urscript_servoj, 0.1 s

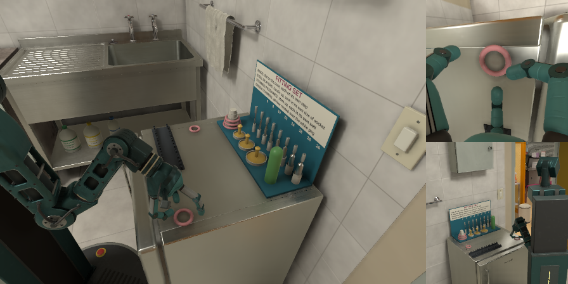R joints -30 1 139 -25 -89 -159, 414 119 31, 27 2 -96, -96 3 -27, 61, tips 0 -67 152, 20 12 134, -22 13 136. Torso joints 613. Base. Camera 600 -256 588, -19 77 -61, 97 25 2
servoj([-0.5223, 0.0167, 2.4265, -0.4291, -1.5468, -2.7829])
rq_move(150)
set_thumb([0.000, -0.067, 0.152])
set_index([0.020, 0.012, 0.134])
set_middle([-0.022, 0.013, 0.136])
set_torso([0.613])
set_base([0.000, 0.000, 0.0000])

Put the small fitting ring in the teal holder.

servoj([-0.5123, -0.0036, 2.4248, -0.4316, -1.5232, -2.7794])
rq_move(152)
set_base([0.000, 0.000, -0.0005])
